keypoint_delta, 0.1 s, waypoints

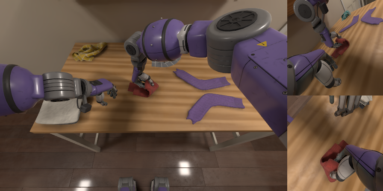R 27 473 366, 67 73 -7, -73 68 8, 13, tips 15 29 125, 21 57 126, 4 57 126, -13 52 122. L -150 445 266, 1 100 0, -57 1 -82, 32, tips 15 -23 124, 21 -70 125, 4 -70 125, -13 -70 121. Base. Head 0 57. Camera 1307, 0 84 54, 100 0 0

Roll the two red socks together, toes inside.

R502496500505498500480515503t500492500i500513500m500512500r500516501 L500500500500500499500500499t500500500i500500500m501499500 B500500500 E495496
